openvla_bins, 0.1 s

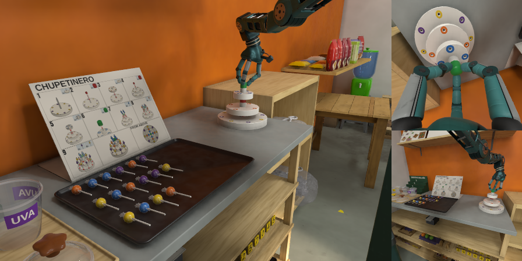R 209 -211 1315, -26 92 27, -95 -19 -26, 21, tips 0 -19 151, 16 9 150, -16 9 151. Base. Camera 1237, -1 -94 -33

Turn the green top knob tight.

128 128 128 129 167 141 10 128 128 128 128 128 128 128 128 128 128 128 128
